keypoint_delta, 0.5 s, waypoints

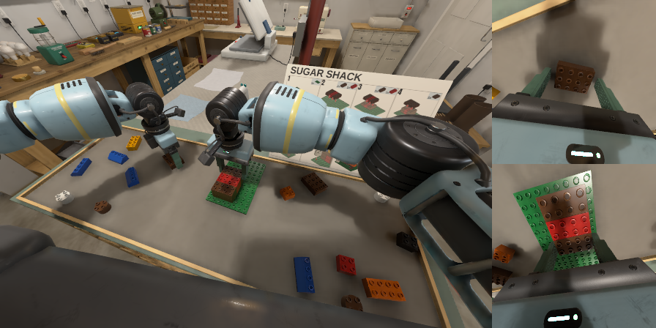R -39 392 313, 0 100 1, -93 -1 36, 63. L -255 415 394, 0 100 0, 68 0 -73, 84. Base. Head 10 49. Camera 442, 0 75 66, 100 0 0

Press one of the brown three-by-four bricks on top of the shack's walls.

R500500500514500495488500505 L500501500479499522521499478 B500500500
